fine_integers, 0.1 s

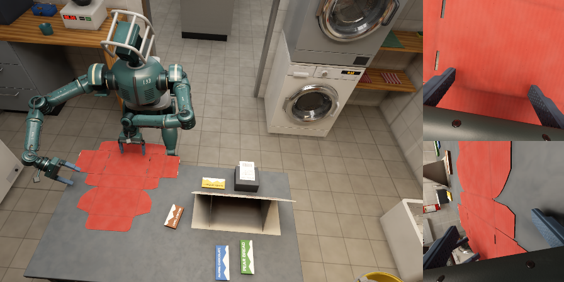R 544 -288 69, 15 83 -54, 12 -56 -82, 110. L 372 -30 36, 24 -3 -97, -13 -99 0, 110. Base. Camera 1268 309 1194, -64 7 -76, 5 100 4
54402,-28812,6854,-21513,-436,-2380,10981,37214,-3014,3635,30945,-2006,3836,11000,0,0,0

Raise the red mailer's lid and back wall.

55109,-28933,7260,-20001,-762,-2330,10981,37246,-2994,3630,30940,-1998,3832,11000,4,16,0
